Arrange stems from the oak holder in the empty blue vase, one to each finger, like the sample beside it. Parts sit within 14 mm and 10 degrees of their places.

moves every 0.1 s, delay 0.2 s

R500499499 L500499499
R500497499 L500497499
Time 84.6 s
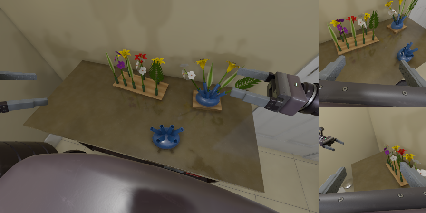C556 R552562314414512550551520584110e613598219 L414572315563555555564503423110e389566212

R500490498e500491500 L500490498e500491500
R500482498e500482499 L500482498e500482500
R501476498e501477501 L501476498e500478500
R501475498e501478502 L501475498e499478501
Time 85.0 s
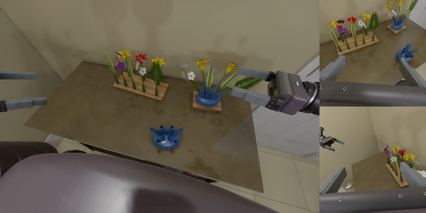C556 R552561314414512550551520583110e613599219 L414571315563555555564503423110e389567212

R500476499e501479502 L500476499e499478501
R500480499e500480500 L500480499e500480501
R500483499e499481498 L500483499e501481500
R500488499e498484497 L500488499e502484498
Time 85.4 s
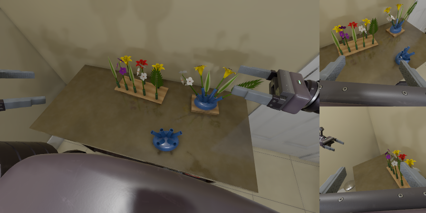C556 R552560314414512550551520584110e614597220 L414570315563555555564503423110e389566212

hold
hold
hold
hold
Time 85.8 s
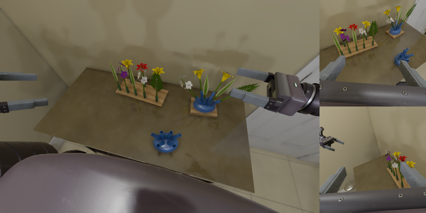C556 R552562314414512550551520584110e613598219 L414572315563555555564503423110e389566212

hold
B499502498
B494510489
B487522476
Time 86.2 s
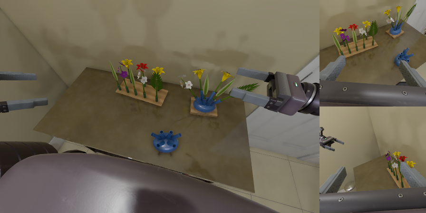C556 R552562314414512550551520584110e613598219 L414572315563555555564503423110e389566212

B481534462
B477544453
L493501498 B474550447
B473552445
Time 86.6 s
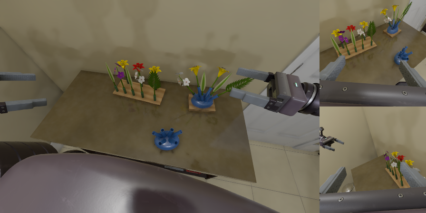C556 R551562313414512550551520584110e614598222 L413571315563555555564503423110e390566210

B474548447
B478542454
B483532464
B489521477
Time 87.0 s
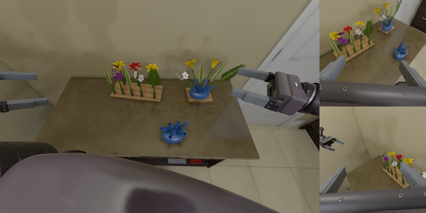C556 R552562314414513550551520584110e615598220 L414572315564555555564503423110e391566213

B496508491
hold
hold
hold
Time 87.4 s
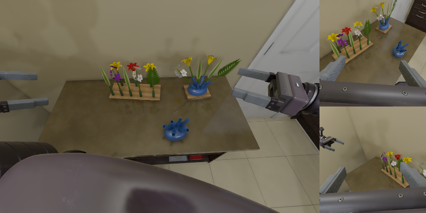C556 R553562314414512550551520583110e615598219 L415572315563555555564503423110e391567212

hold
hold
hold
hold
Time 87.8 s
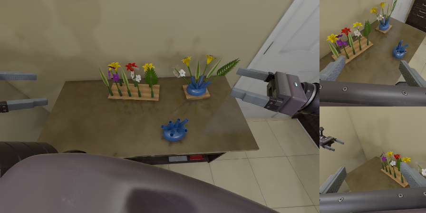C556 R552562314414512550551520584110e613598219 L414572315563555555564503423110e389566212

R502500499
hold
R502501498 L502500499500500500460
R504506496 L505504502500500500460
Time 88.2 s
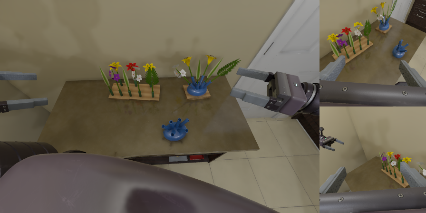C556 R552562314414512550551520583110e613598219 L414572315563555555564503423110e389566212

R508513493500499498500 L509509507500499500460
R517524490501499497500 L518517514500498500500
R524534488501499496500 L525524520499496500460
R528541485501498495500e504489469 L530528524499495500460e498514511
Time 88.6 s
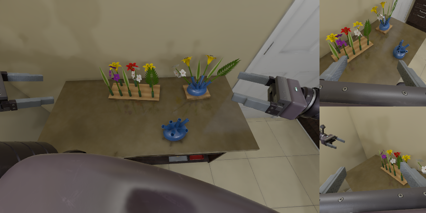C556 R556568312414514549551518584110e613598214 L419576319563555555565502424087e389569213

R530543484501498494500e508480468 L532530526498494499460e496513514
R530543484501498493500 L532531527498493499467e495510516
R529542484501498493500 L530531527498492499500e493506518
R529543484501498493500e509477484 L530532527497491499500e490504522
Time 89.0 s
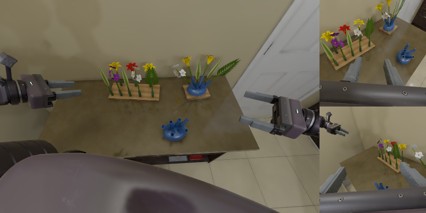C556 R569587305414521547550513586110e615591201 L432590331558556559571499430030e387574219

R529544485501498493500e513470486 L530532527497490500500e488502527
R529544485501497493500e512473492 L530532527497490500500e487499533
R529543485501498493500 L531531527497489500500e486497540
R526541486501498493500 L530532527496488500500e483486550
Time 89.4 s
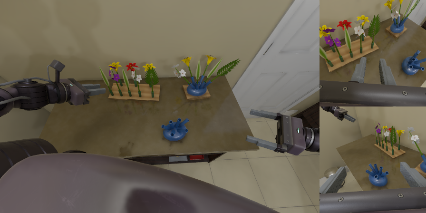C556 R582606299415529544548506588110e619581195 L445604343551559563580496440026e382575231

R522536488500498493500 L529531526496487501500e481468563
R515526492500499495500 L526529523497488501500e488459571
R507516495501499497500 L523526521497489501500
R502509496500499498500 L520524519498489501500
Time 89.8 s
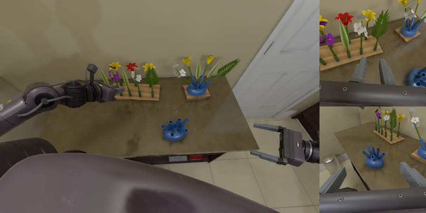C556 R592622294417536543546501589110e622574195 L459618355538563568589493456026e375563257

R501503498 L518521518498490501500
R500500499500500499500 L519521517498490501500e531465574
L522522518498489502500e540481568
L527526521498488502500e548499566
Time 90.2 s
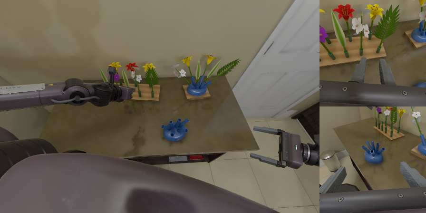C556 R593625293417537542545500589110e623573196 L467628364526566571595493471026e383546290

L531528524498486502500e554516558
L532530525498485502500e559525550
L530529524498485503500
R499499498 L527527523498485503500
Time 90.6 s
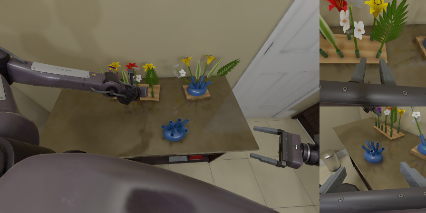C556 R592625293417538542545500589110e623573196 L478639373511568572599496488026e399548310

L521524520498487502500
L512518514499491501500
L505510509500495501500
L500504504
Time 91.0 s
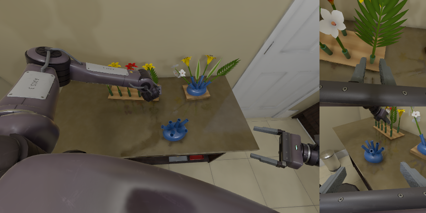C556 R592625293417537542545500589110e622573195 L489651383493571570599500510026e426562323

hold
hold
hold
hold
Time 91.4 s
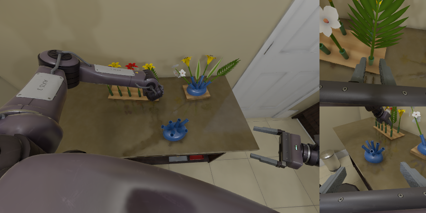C556 R592625293417537542545500589110e622573195 L490653384491570570599500512026e429563324

hold
R497498498 L498499499
hold
R497498498
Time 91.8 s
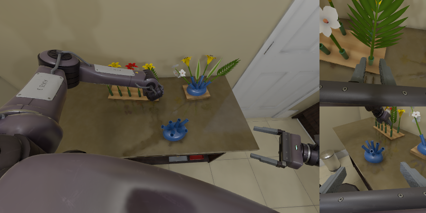C556 R592625293417537542545500589110e622573195 L490653384492571570599500511026e429563324

hold
hold
L498503504
L497508508
L496513512
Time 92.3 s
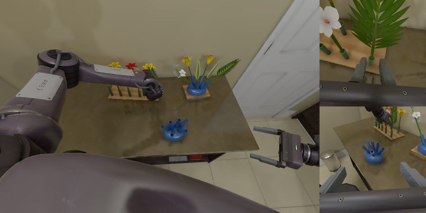C556 R592624293417537542545500589110e622574195 L490653385492570570599500511026e429563324

L496515514500500499500
L497514513
L497512511
L498508508
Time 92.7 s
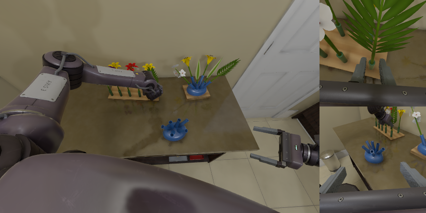C556 R592624293417537542545500589110e622574195 L489659390492571570599500512026e432565324

L498505505500500500500
hold
L498500500
L499499499500500500482
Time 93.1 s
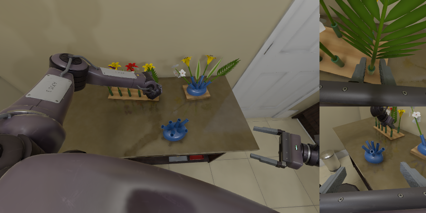C556 R592624293417537542545500589110e622574195 L488662394492571570599500512026e433566324

hold
hold
hold
hold
hold
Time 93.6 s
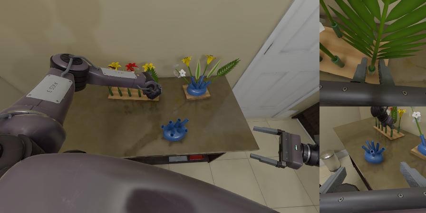C556 R592624293417537542545500589110e622574195 L488662394492571570599500512014e433566324

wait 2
L499493500
L499485500
L498477499
L498471499
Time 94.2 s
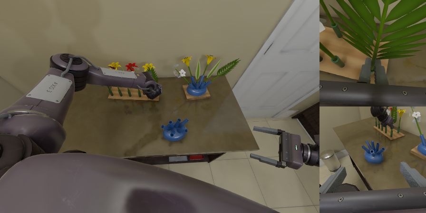C556 R592624293417537542545500589110e622574195 L488660394492571570599500512007e432565324

L499469499e495487501
L499470498500500499500e496487500
L501479492500499497500
L502490484500499495500
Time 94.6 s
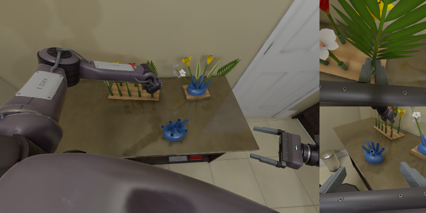C556 R592624293417537542545500589110e622574195 L488650394492571570599500512007e429560325

L504497471500499492500
L505499460501498489500
L504500452501496487500
L503499448501495486500
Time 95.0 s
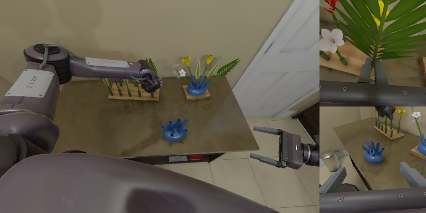C556 R592624293417537542545500589110e622573195 L490644387496571570599492513007e424558323

L502498447501494485500e482505490
L500497447501493485500
L498496447501492485500
L496495447501492486500
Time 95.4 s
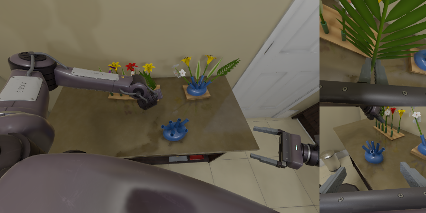C556 R592624293417537542545500589110e622574195 L492644365506570571594472520007e414561319

L494494448501492487500
L494494449501491488500
L495496453501492489500
L496499460501493491500e512506506
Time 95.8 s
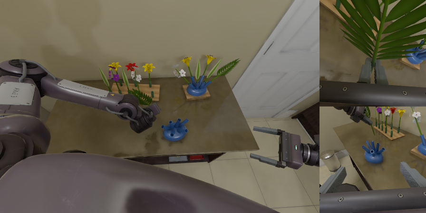C556 R592624293417537542545500589110e622574195 L490641339512566574581450531007e408563314

L499501473501494494500e511510504
L500503483500496496500e508508503
L499502492e505503503
L499501497e502501502
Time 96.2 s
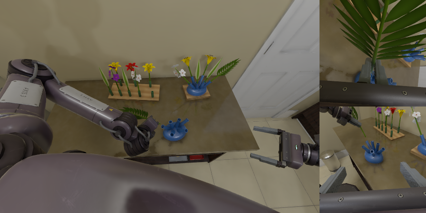C556 R592624293417537542545500589110e622573195 L490641324512564576570440539007e412565317

Le500500500
hold
L499501499
L501505500
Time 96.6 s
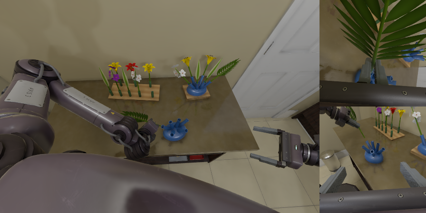C556 R592625293417537542545500589110e622574195 L490641323513564576570440539007e413566317

L504510502501501499500
L507512502
L508512503500500500500
L508514502
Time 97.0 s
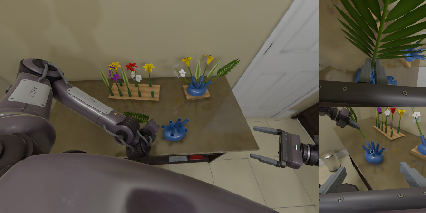C556 R592624293417537542545500589110e623574195 L492644323514563576570439538007e419565320

L509515502
L511517502500500499500
L513518503501500498500
L512516503501500498500
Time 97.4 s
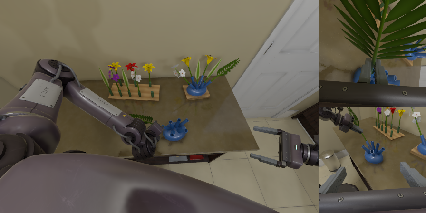C556 R592624293417537542545500589110e622574195 L496651324513563576569439538007e426569322

L509513503501500498500
L503508501
hold
hold
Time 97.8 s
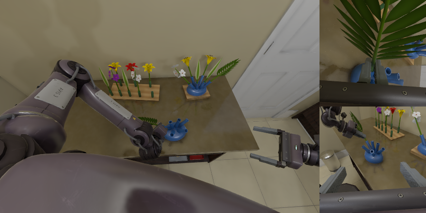C556 R592625293417537542545500589110e622574195 L501657326515562577568437538007e433571323

L499499499
hold
L499500499500500500519
hold
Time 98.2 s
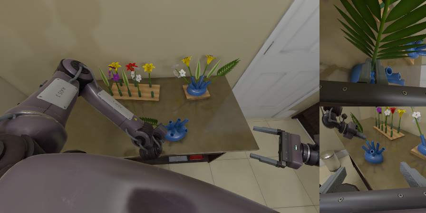C556 R592624293417537542545500589110e622574195 L501658326515562577568437537007e434571324

hold
hold
hold
hold
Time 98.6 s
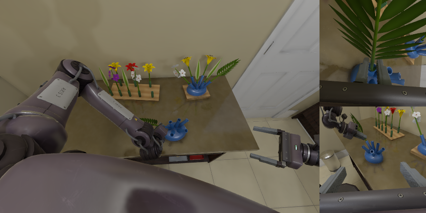C556 R592625293417537542545500589110e622574195 L501658326515562577568437538022e434571324

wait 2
L498494493
L497488487
L499482482499501499500
L504475481
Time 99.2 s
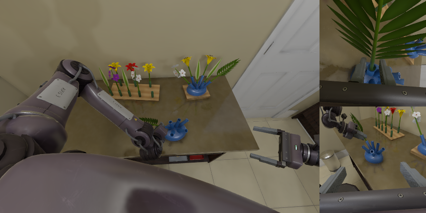C556 R592625293417537542545500589110e622574195 L501656324515562577568437538026e432572323

L515468489498502498500
L524464501497503497500
L525466516496504497500
L521471529497503499500
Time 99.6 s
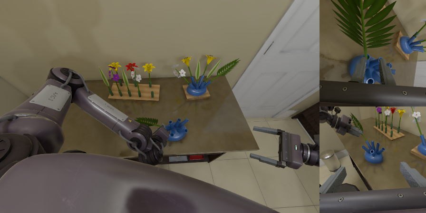C556 R592624293417537542545500589110e622574195 L504646318517563575567437538026e425576319

L513479540498501502500
L504487548499499505500e491537466
L493495552499497508500e499532472
L485502552500496511500e509525482
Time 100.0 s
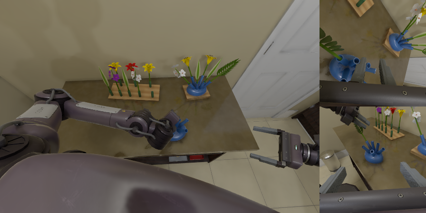C556 R592624293417537542545500589110e622574195 L513633333519568571569440539026e414593303

L479509549501494513500
L476512546502492514500
L474514541502492515500
L473515535501492516500
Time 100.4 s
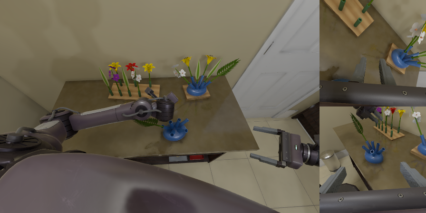C556 R592624293417537542545500589110e622574196 L508635353504570571575451544026e417600298

L472516531502491516500
L472516527502491515500
L472516524502491515500
L473516522502491515500
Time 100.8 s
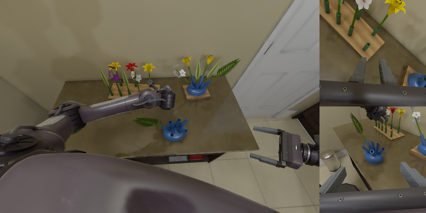C556 R592624293417537542545500589110e622574195 L495643371475565572579470554026e424597305

L473515520502491515500
L474515517501491515500
L475514515501492514500
L476513512502493512500
